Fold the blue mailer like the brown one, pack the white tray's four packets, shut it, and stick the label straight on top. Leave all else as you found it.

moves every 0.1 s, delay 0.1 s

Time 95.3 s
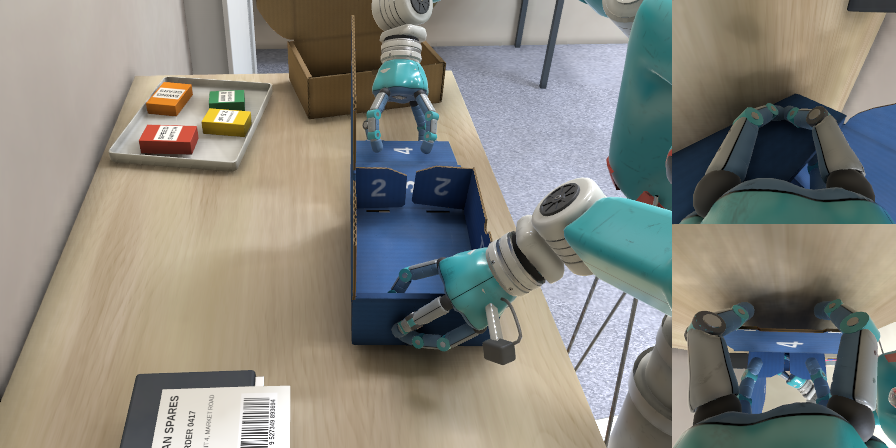C537 R521630469497575434572456446082t500452623i548500623m500548623r453500623e568577558 L515633380428569506450455426012t500507622i506500622m500481620r480500621e571564314

R499484496 Li489500493
hold
hold
hold
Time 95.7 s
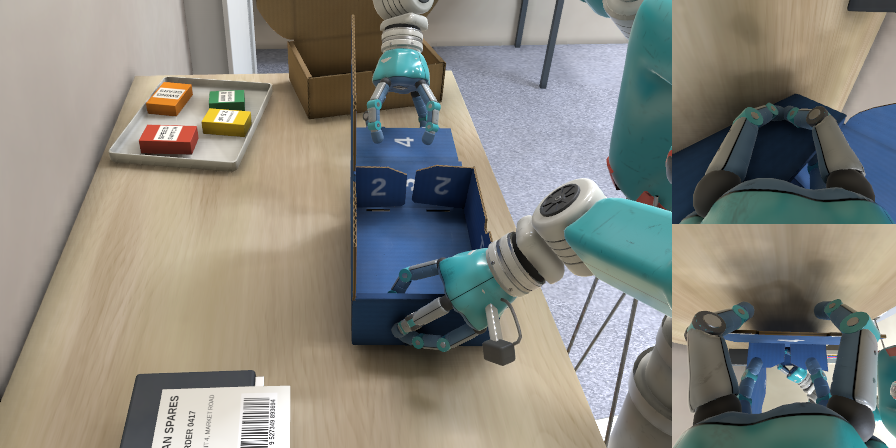C537 R521626468497575434572456446082t500452623i548500623m500548623r453500623e568576558 L515633380428569507450455426012t500507622i506500622m500481620r480500621e571564314

hold
hold
R500499500
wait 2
R500497499
R502489496502501500500 L500515499499502504500t500487492i482500488m500512495r514500493
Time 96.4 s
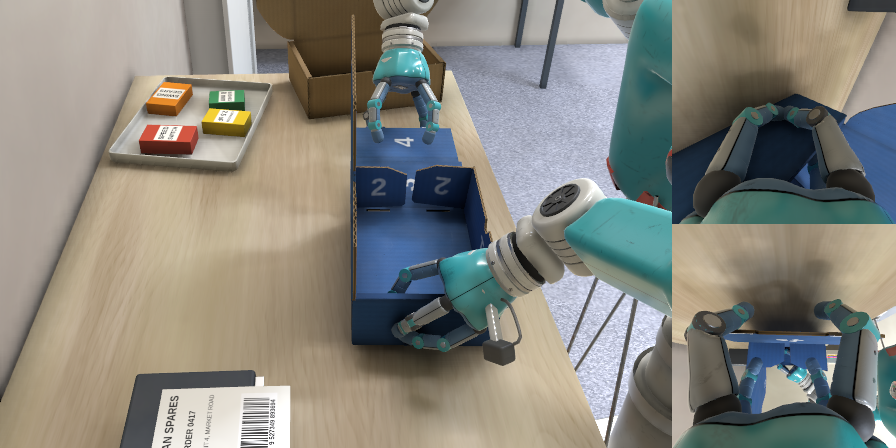C537 R521626468497575434572456446082t500452623i548500623m500548623r453500623e568576558 L515633380428569507450455426012t500507622i506500622m500481620r480500621e571564314

R504481492505502500500 L500515501499504504500t500484490i478500484m500517492r519500490
R503478488506502500500 L500515503499506504500t500484489i477500483m500517491
R501479485507501500500 L500515504500507504500r518500490
R500480483507501500500 Lt500484489
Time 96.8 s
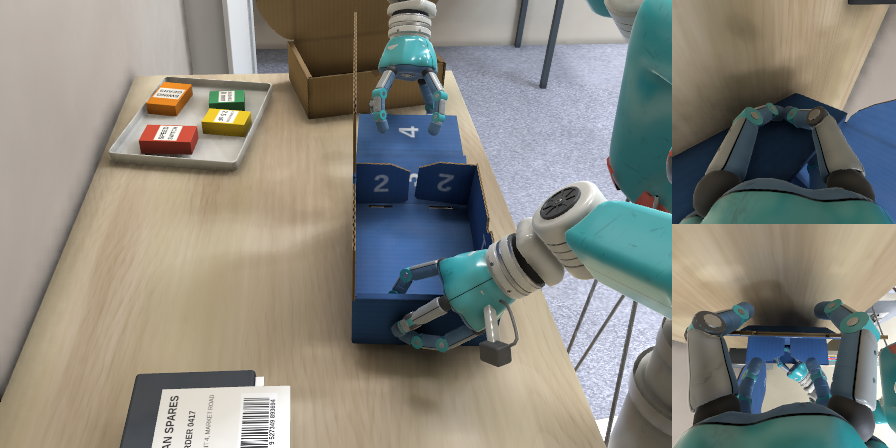C537 R523617463495581441570461441082t500452623i548500623m500548623r453500623e564574555 L515633381429569512445455430011t500506622i506500622m500481620r482500621e572564313

R499482480508500499500
R498484478508500499500
R497486476508500500500
R498489475509500500500t500501500
